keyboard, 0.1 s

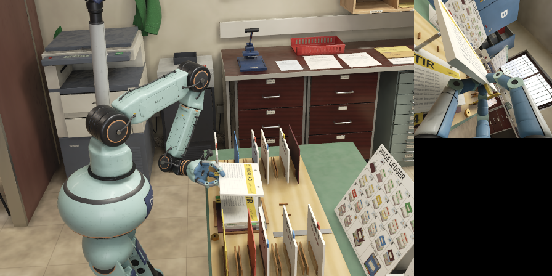R 6 897 1521, 78 -6 -62, -54 -55 -64, 1, tips 0 -5 145, 11 7 145, -6 3 141. Base. Camera 1058, -2 44 90, 100 5 0

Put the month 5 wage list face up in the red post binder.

> f7 l1 z13
